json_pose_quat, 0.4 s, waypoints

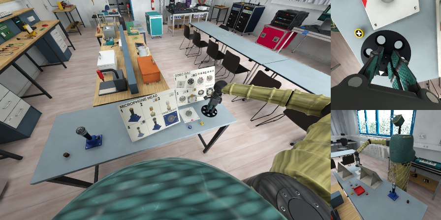R 651 -486 954, 0 0 -100, 87 -49 0, 23. Base. Head -10 50. Camera 127 -15 1655, 63 -11 -77, -17 -98 0
{"arm": {"position": [0.651, -0.486, 0.954], "rotation": [0.001, -0.863, -0.506, 0.000], "gripper": 0.023}, "base": [0.000, 0.000, 0.000], "head": [-0.176, 0.873]}

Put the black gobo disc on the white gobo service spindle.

{"arm": {"position": [0.659, -0.471, 0.972], "rotation": [0.001, -0.954, -0.300, -0.001], "gripper": 0.000}}
